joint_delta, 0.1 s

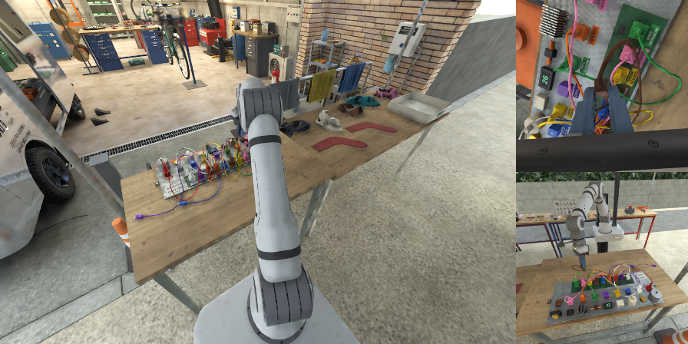R joints 24 44 67 9 55 38, 727 -264 194, 28 2 -96, -88 -40 -26, 13. Torso joints 523. Base. Camera -7 106 708, 60 -39 -70, -54 -84 0

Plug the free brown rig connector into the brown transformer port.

R517551408444490446487 B500500500
